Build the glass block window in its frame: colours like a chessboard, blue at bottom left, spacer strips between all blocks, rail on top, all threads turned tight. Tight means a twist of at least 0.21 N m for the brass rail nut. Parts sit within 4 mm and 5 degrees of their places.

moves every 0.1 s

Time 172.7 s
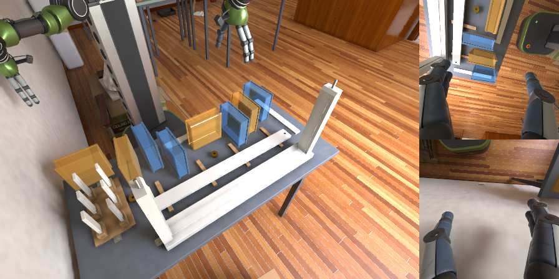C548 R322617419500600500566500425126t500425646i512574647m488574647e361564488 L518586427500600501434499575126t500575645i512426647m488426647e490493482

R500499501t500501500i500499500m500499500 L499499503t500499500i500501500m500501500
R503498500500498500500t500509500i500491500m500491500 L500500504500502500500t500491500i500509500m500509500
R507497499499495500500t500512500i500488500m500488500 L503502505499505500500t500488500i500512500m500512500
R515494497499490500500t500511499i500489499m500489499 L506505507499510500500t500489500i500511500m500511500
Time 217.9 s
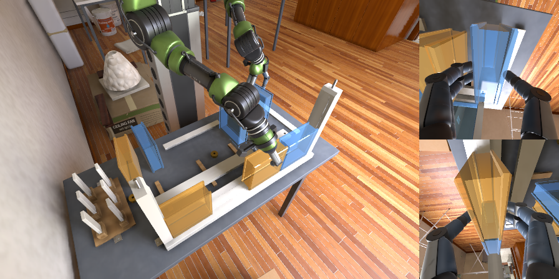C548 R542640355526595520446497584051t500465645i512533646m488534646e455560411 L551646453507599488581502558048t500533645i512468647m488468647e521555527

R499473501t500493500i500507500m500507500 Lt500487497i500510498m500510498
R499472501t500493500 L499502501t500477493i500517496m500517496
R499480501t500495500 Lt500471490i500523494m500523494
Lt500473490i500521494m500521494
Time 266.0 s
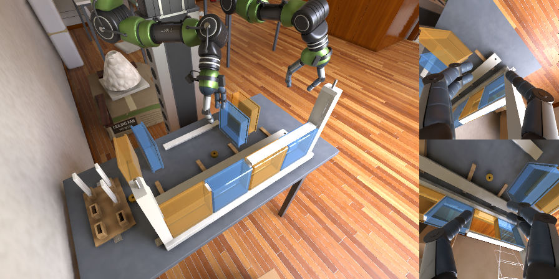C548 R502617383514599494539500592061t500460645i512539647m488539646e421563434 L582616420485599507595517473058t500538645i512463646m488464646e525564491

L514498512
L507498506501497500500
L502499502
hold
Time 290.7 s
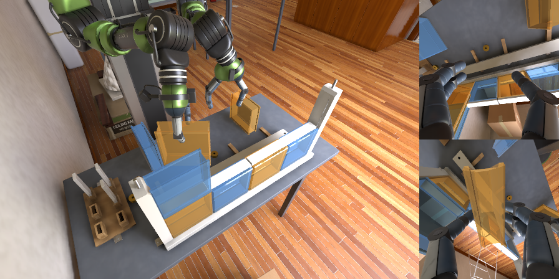C548 R482602351500600509498491600044t500469645i512530646m488530646e411559411 L511615393490599491599511512081t500549645i512452647m488451647e480564481

R565470503501474498500 L504504512
R564474496501475498500 L501503506
R561479488500476499500
R551486479499477499500 L499500501
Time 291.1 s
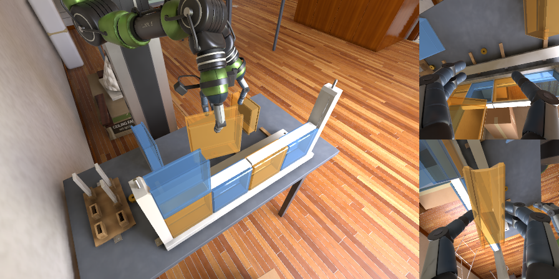C548 R503595351498599510469490595044t500469645i512530646m488530646e425552405 L512616396489599491598512516081t500549645i512452647m488451647e480564483

R537494471498479500500
R523500468498483500500
R511502471498488500500
R504501479499492500500
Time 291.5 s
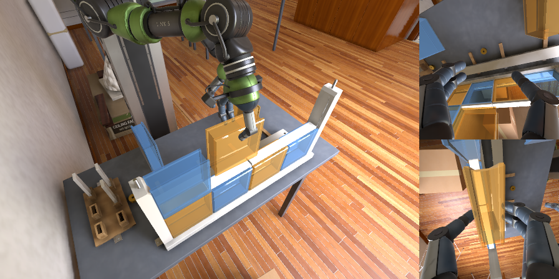C548 R514595342495600508450490586044t500469645i512530647m488530646e434544398 L512616396489599491598512516081t500549645i512452647m488451647e480564483

R500500488
hold
hold
hold
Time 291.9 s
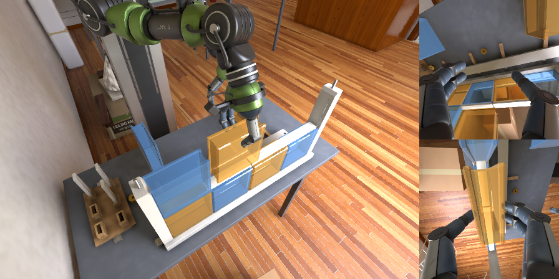C548 R515596338495600508447491584044t500469645i512530647m488530646e435543396 L512616396490599491598512515081t500549645i512452647m488451647e480564483

hold
hold
R498496501
R497496501 L497499500
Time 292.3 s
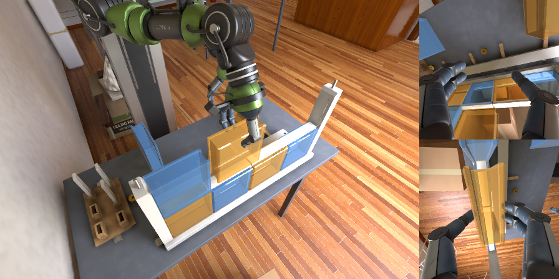C548 R515596338495600508447491584044t500469645i512530647m488530646e435543397 L512616396490599491598512515081t500549645i512452647m488451647e480564483

hold
R497495501
hold
hold
hold
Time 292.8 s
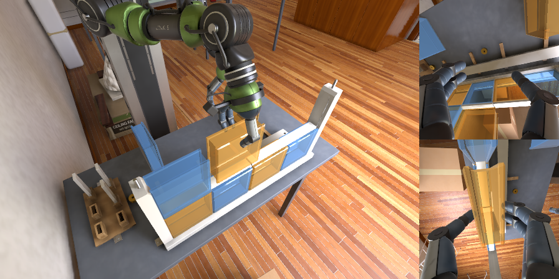C548 R514596338495600508447491584044t500469645i512530647m488530646e435543397 L511616396490599491598512515081t500549645i512452647m488451647e480564483

R496498498
R494501495501500499500
R491504493
R489505494
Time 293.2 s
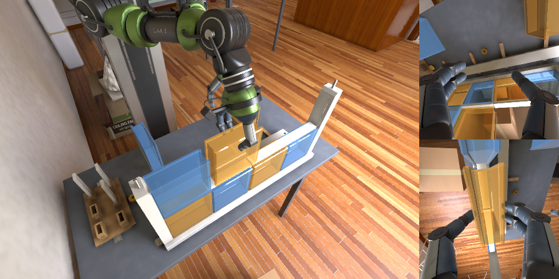C548 R512598337496600509447490584044t500469645i512530647m488530646e434543396 L511616396489599491598512515081t500549645i512452647m488451647e480564483

R491506496500500500500
R493506498
R496506500
R497505501
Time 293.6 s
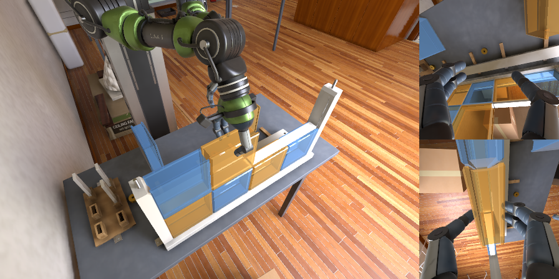C548 R511601335495600509447490584044t500469645i512530646m488530646e433544396 L511616396490599491598512515081t500549645i512452647m488451647e480564483

L499500501
Rt500522494i500482495m500482495
R499498501
hold
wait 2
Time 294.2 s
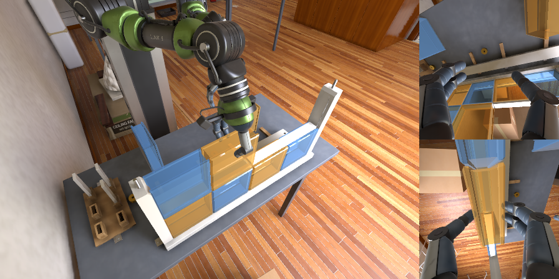C548 R511602335495599509447490584044t500468645i512530646m488530646e433544396 L511617396490599491598512515081t500549645i512452647m488451647e480564482

R499495501
R499493501
R500493501
hold
R500495501
R499497501
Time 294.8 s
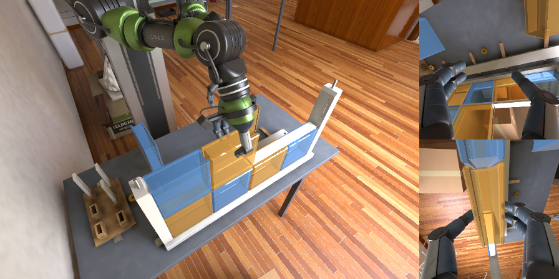C548 R511601335495599509447490584044t500468645i512530646m488530646e433544396 L511617396490599491598512515081t500549645i512452647m488451647e480564482

R499499502
hold
hold
R499498501
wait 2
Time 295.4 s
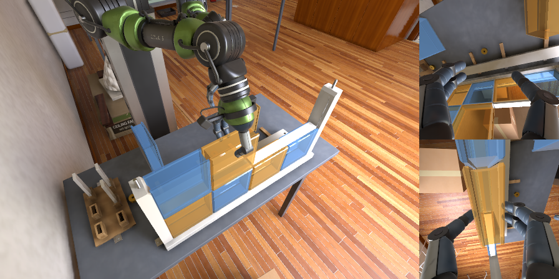C548 R511602335495600509447490584044t500468645i512530646m488530646e433544396 L511617396490599491598512515081t500549645i512452647m488451647e480564482

hold
R498502502t500511497i500491498m500491498
R498503502t500501500i500500501m500500501
R498502502t500499500i500501500m500502500
R499499502t500498500i500503500m500503500
R499490501t500497500i500504500m500504500
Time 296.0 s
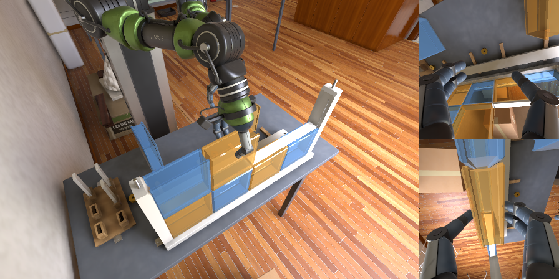C548 R511602336496600509447490584049t500466645i512531647m488532647e433544396 L511616396490599491598512515081t500549645i512452647m488451647e480564482

R498479500500501500500t500493500i500509500m500508500
R492467500499504500500t500483500i500516500m500515500
R483462500499508500500t500486500m500514500
R467465501499514500500t500492500
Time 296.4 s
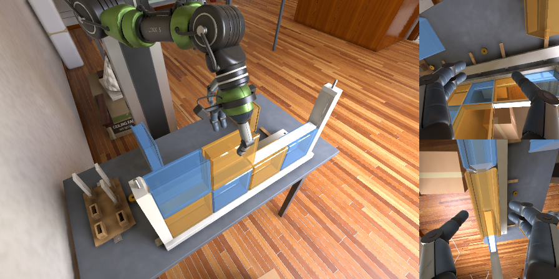C548 R509594335496600508450491586076t500452645i512545647m488545647e432545396 L511617396490599491598512515081t500549645i512452647m488451647e480564482

R451473502500518500500
R438483503500521500500
R432492505500522500500i500501500
R429500505500522500500
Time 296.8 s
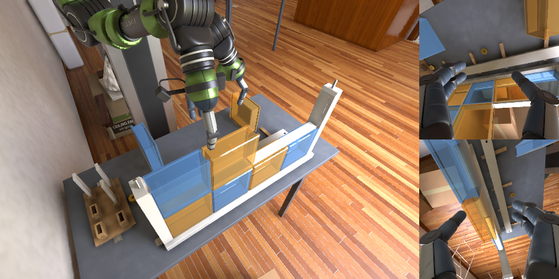C548 R492587335498600508470492595082t500450645i512548647m488549647e422552400 L511616396489599491598512515081t500549645i512452647m488451647e480564482

R428506504501522501500
R429513502502522501500
R431519499502522501500
R434525497502521501500
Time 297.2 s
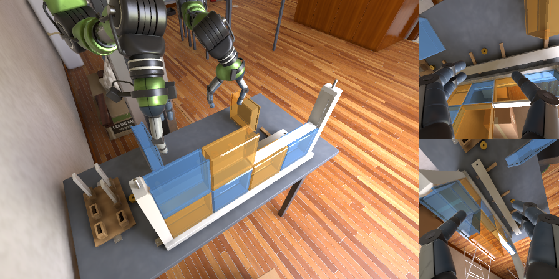C548 R469590335501600510494490599082t500450645i512549647m488549647e409558406 L511616396490599491598512515081t500549645i512452647m488451647e480564482

R438528495502520502500
R444528494502517502500
R452525494501515501500
R464520496501512501500 L500499501
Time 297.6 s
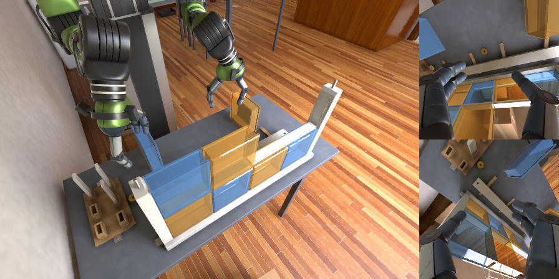C548 R450600333502599512515488598082t500450645i512549647m488549647e400561410 L511616396490599491598512515081t500549645i512452647m488451647e480564482

R474514497501508501500
R485508499500505501500
hold
hold
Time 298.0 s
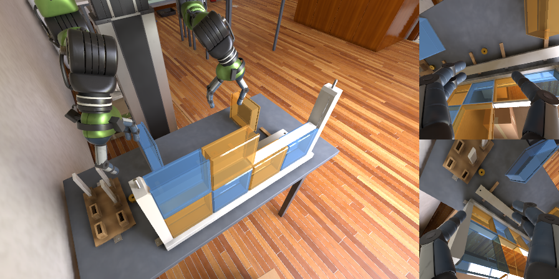C548 R444603331502599512523488597082t500450645i512549647m488549647e398561411 L511616396490599491598512515081t500549645i512452647m488451647e480564482

R499499501500500500500
hold
hold
B499503500
B496511500
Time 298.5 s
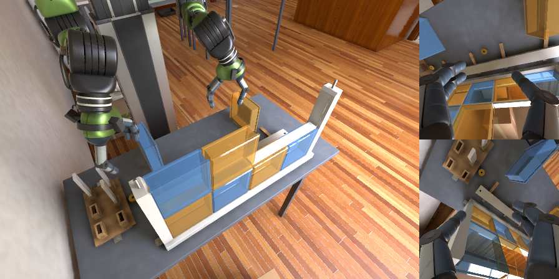C548 R444604332502599513523487597082t500450645i512549647m488549647e398561412 L511616396490599491598512516081t500549645i512452647m488451647e480564482

B492523500
B489535500
B485546499
B482554499
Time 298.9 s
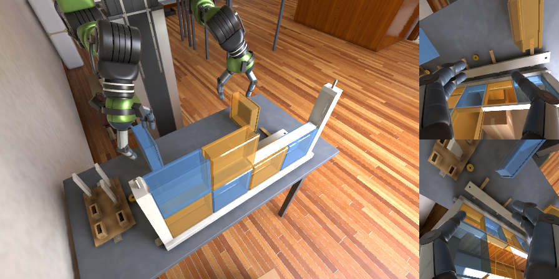C548 R454603345502599513523487597082t500450645i512549647m488549647e407561423 L522616409490599491598511515081t500549645i512452647m488451647e489564494

B481558500
B481560500
B481559499
R498501498 B481555499
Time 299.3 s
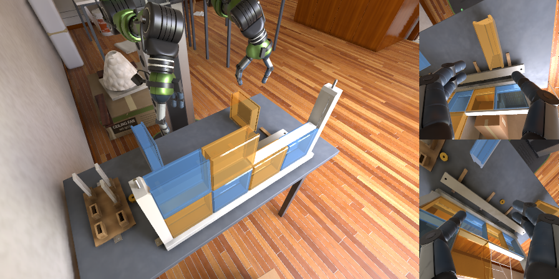C548 R472603367502599512523488597082t500450645i512549647m488549647e424561444 L540616431489599491598512515081t500549645i512452647m488451647e507564515

B483549500
B486542500
B490532500
B494520500
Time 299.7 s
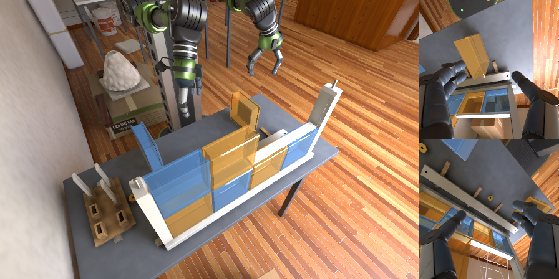C548 R484603381502599512523488597082t500450645i512549647m488549647e437561459 L552616445489599491598512515081t500549645i512452647m488451647e519564530

hold
hold
hold
hold
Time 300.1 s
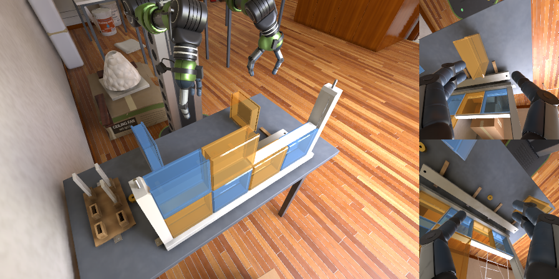C548 R483604380502599513523487596082t500450645i512549647m488549647e438561460 L551616444490599491598511515081t500549645i512452647m488451647e521564531

hold
hold
hold
hold
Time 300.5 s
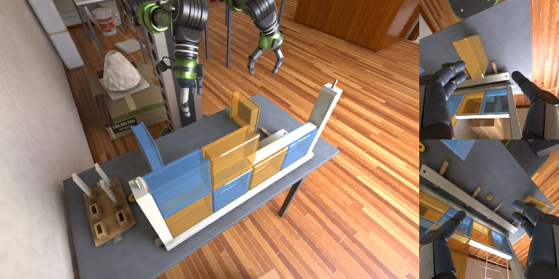C548 R484603381502599512523488597082t500450645i512549647m488549647e438561461 L552616445489599491598512515081t500549645i512452647m488451647e520564531

hold
hold
hold
hold
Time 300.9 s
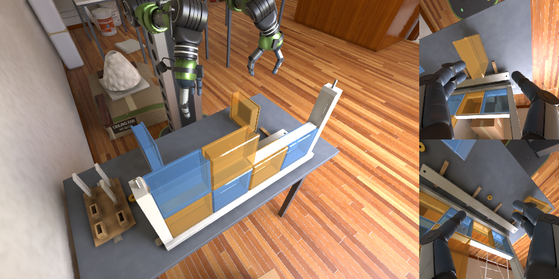C548 R484604380502599513523487597082t500450645i512549647m488549647e438561460 L552616444490599491598512515081t500549645i512452647m488451647e520564531

hold
hold
R492504502500503500500 L495504498500497499500
R482509502499507501500 L488509493500494498500
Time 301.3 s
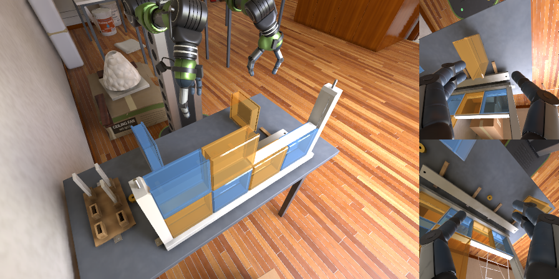C548 R483604381502599512524488596082t500450645i512549647m488549647e438561461 L551617444490599491598511517081t500549645i512452647m488451647e520564531

R466518504499514501500 L478516487499489497500
R454524505498519502500 L470523483499484496500
R445529506498522502500 L465529480498481495500
R440532507497524503500 L465531479498480495500
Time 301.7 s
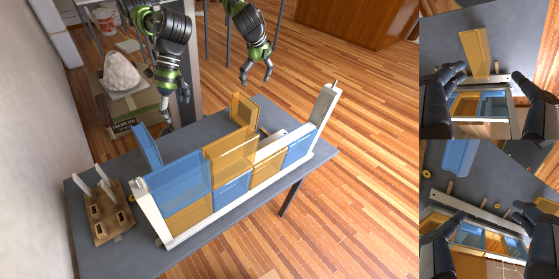C548 R468612381503599510544490589082t500450645i512549647m488549647e433563466 L542625438497599489594507533081t500549645i512452647m488451647e520563526

R438534507497525503500 L469531482498481495500
R438534508497526502500 L476528486498483496500
R440534508496526502500 L484522492498487497500
R443535508496525502500 L491515495499491498500
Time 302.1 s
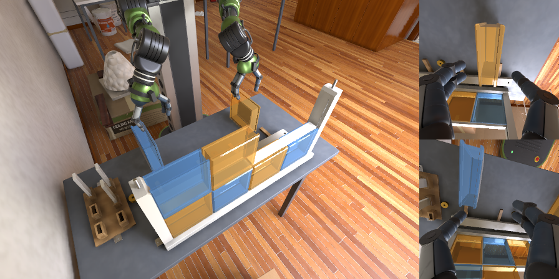C548 R448623382503600506568494573082t500450645i512549647m488549647e428564472 L535634433504599487587503550081t500549645i512452647m488451647e519562517

R451533507497523502500 L495509499
R460531506497520502500 L498505500
R472525505498516502500 L499503501500499500500
R482518504498511501500
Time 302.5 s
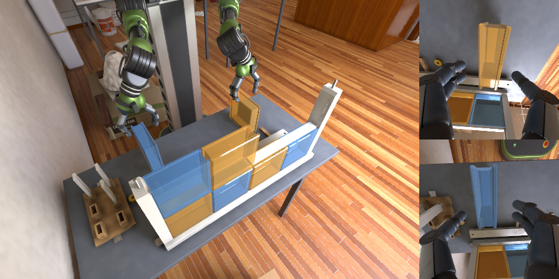C548 R435633384503600502582496557082t500450645i512549647m488549647e427564475 L534636433505599487585503552081t500549645i512452647m488451647e518561515

R491511502
R496506502499503501500
hold
hold
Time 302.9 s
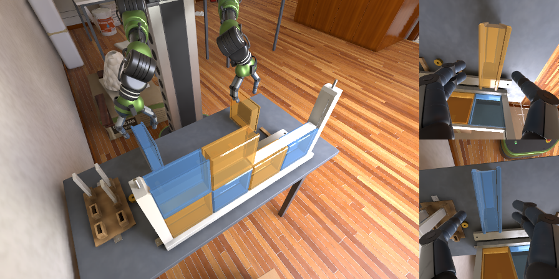C548 R434636384502600501585498553082t500450645i512549647m488549647e426564475 L534636433505599487585503553081t500549645i512452647m488451647e518561515

hold
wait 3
R502500501 L501500502
hold
hold
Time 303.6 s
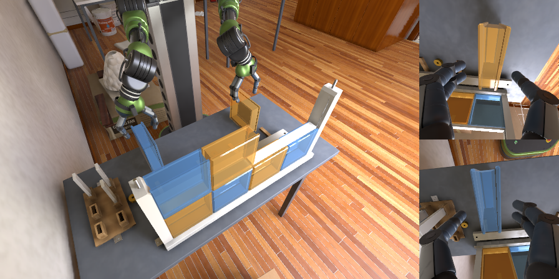C548 R434636384502600501585498553082t500450645i512549647m488549647e426564475 L534636433505599487585503553081t500549645i512452647m488451647e519561515

L501500501
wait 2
L500499501
L500505501t500491501i500508500m500508500
L501516501t500487501i500512500m500512500
L501526502t500488500i500512500m500512500
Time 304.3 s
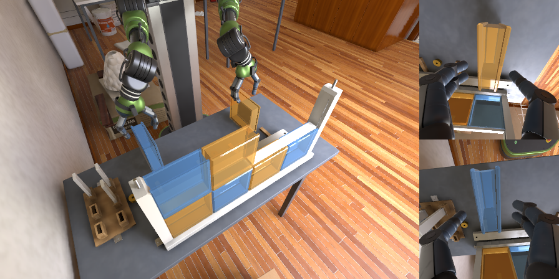C548 R434636384502600501585498553082t500450645i512549647m488549647e427564475 L534638433505599487585503552068t500542646i512458647m488457647e519561515

L501530502t500488500i500512500m500512500
L500525501499500500500t500497500i500507500m500507500
L500517501t500492498i500506499m500506499
L500509501t500481495i500514497m500514497
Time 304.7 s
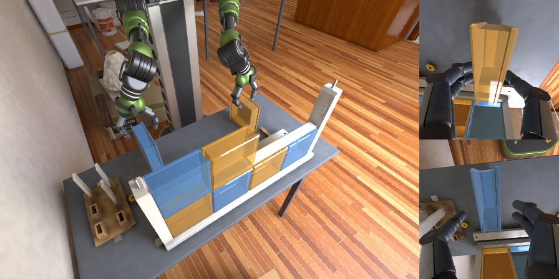C548 R434636384502600501585498553082t500450645i512549647m488549647e427564475 L535646433505599487585503553048t500533645i512468647m488468647e519561512

Lt500471490i500522494m500521494
Lt500471489i500523494m500522494
Lm500522494
Lt500473491
Li500522494
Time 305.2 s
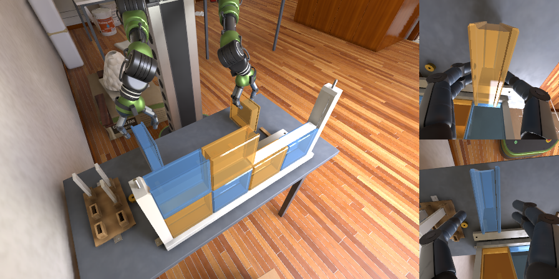C548 R434636384502600501585498553082t500450645i512549647m488549647e427564475 L535647433505599486585503553044t500530644i512469646m488469646e519560512

L500500501t500474492m500521495
L500493501500501500500
L501485499500503500500i500521495
L503475493501509500500t500474492m500520495
L506466486500516500500t500475492
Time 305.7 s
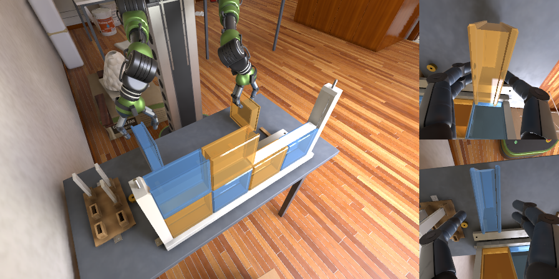C548 R434636383502600501585498553082t500450645i512549647m488549647e427564475 L535645432504599487587503550044t500530645i512469646m488469647e519561513

L508462480500521500500t500477492i500520494
L511458476500523500500t500478493i500520495m500519495
L512458471500524500500i500519495
L514459469500525500500t500479493m500518495
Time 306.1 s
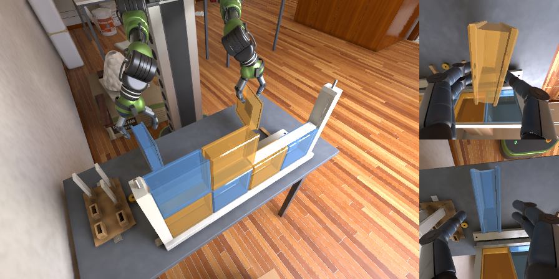C548 R434636384502600501585498553082t500450645i512549647m488549647e426564475 L538633425500599487596503527044t500530645i512469647m488469647e519561512

L514462468500525500500
L515463468500525500500
L514463467499525500500
L515463467499525500500
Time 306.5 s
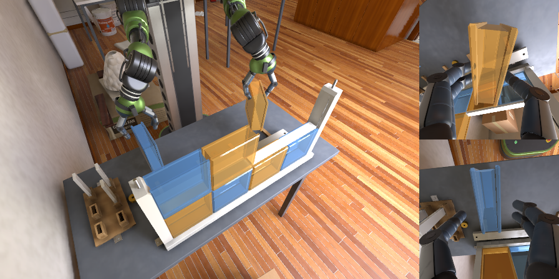C548 R434636384502600501585498553082t500450645i512549647m488549647e426564475 L543622414496599488600504499044t500530645i512469647m488469646e521559507

L514463467499526500500
L515463468499526500500
L514463468499525500500
L515463467499525500500
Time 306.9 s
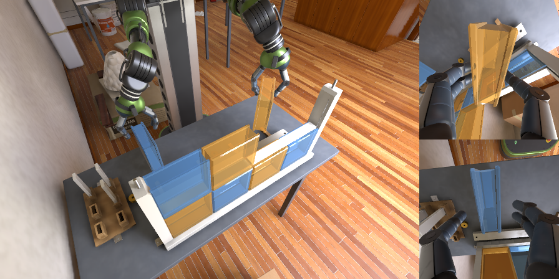C548 R434636384502600501585498553082t500450645i512549647m488549647e426564475 L548611403492599489595504470044t500530645i512469647m488469646e524556500

L515464467499525501500
L516465466499525501500
L517467465498525501500
L519470463498525500500
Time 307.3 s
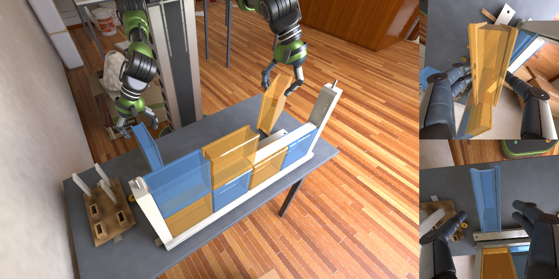C548 R434636384502600501585498553082t500450645i512549647m488549647e426564475 L553601391488599491583505445044t500530645i512469647m488469646e528551491

L523475461498525500500
L526481461498524500500
L529490465499522499500t500480494i500518495
L531498471499519499500
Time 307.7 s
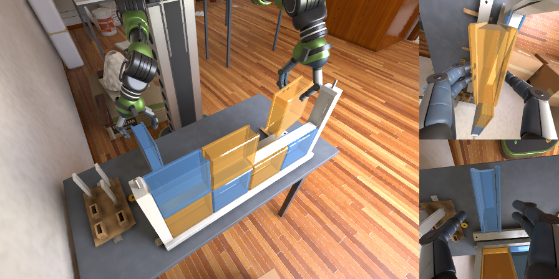C548 R434636384502600501585498553082t500450645i512549647m488549647e426564475 L561596379486599494565504424044t500530645i512469647m488469646e535543479

L528502480499515499500
L522502488499510499500
L514501495
hold
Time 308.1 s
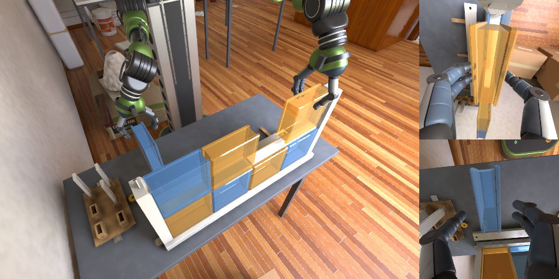C548 R435636384502600501585498553082t500450645i512549647m488549647e426564475 L570598373487599495554503416044t500530645i512469647m488469646e540536473

L502498501500501500500
hold
L499496502
hold
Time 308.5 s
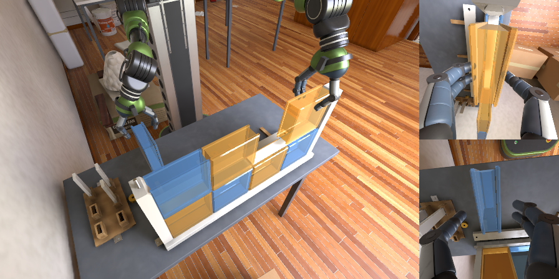C548 R434636384502600501585498553082t500450645i512549647m488549647e426564475 L570599373486599496553504415044t500530645i512469647m488469646e541535472

hold
L500495502
L502495503
L504495506499500499500
L508497508
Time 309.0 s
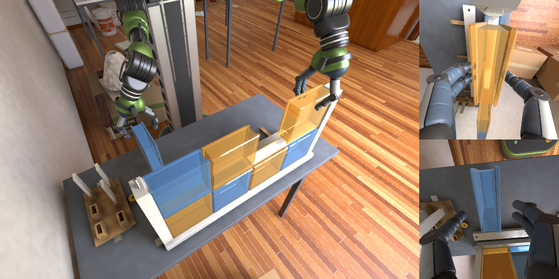C548 R434636384502600501585498553082t500450645i512549647m488549647e426564475 L571599373487599495553503415044t500530645i512469647m488469646e541535473

L510500510
L510504509
L508505507
L504506504
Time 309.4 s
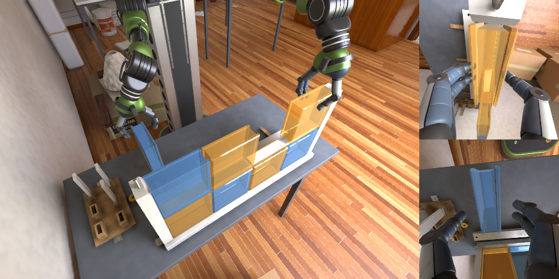C548 R434636384502600501585498553082t500450645i512549647m488549647e426564475 L574602375487599495553503415044t500530645i512469647m488469646e542537475

L501506503
L500504503
hold
hold
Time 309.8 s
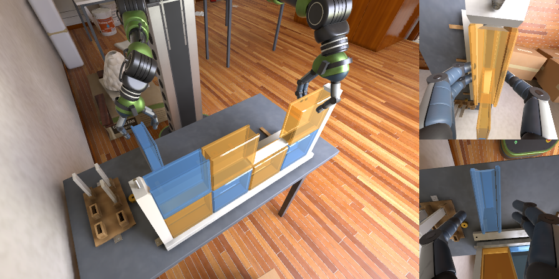C548 R434636384502600501585498553082t500450645i512549647m488549647e426564475 L574604376487599495553502415044t500530645i512469646m488469646e542536475

hold
hold
R500511501500500499500t500505500i500496500m500496500 L500502502t500485497i500514497m500514497
R500522501t500513500i500488500m500488500 Lt500495499i500505499m500505499
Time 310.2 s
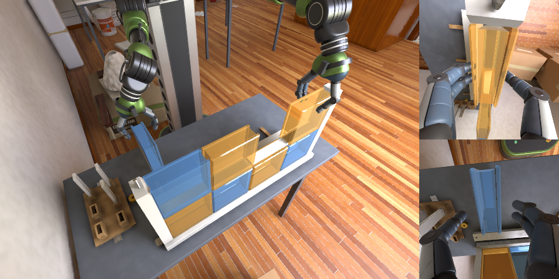C548 R434638384502600501585497553077t500452645i512547647m488547647e426564475 L574604375487599495553502415045t500531645i512469646m488469646e542536474

R500529501 Lt500501500i500499500m500499500
R500528501t500512500i500488500m500488500 L500498503t500502500i500498500m500498500
R500520500t500512500i500488500m500488500 L500490502t500502500i500496500m500496500
R500512500t500504499i500497499m500497499 L499480502t500503500i500495500m500495500
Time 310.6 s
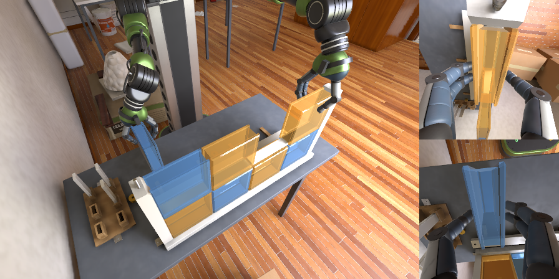C548 R434646383503600502585497553048t500468645i512532647m488532647e427564472 L574602376487599495553503415051t500534645i512466647m488466646e542536474

R500505501t500513497i500490498m500490498 L499473502t500508500i500493500m500493500
Rt500523492i500482495m500482495 L499472502
Rt500529490i500477494m500477494 L499479502t500505500
hold
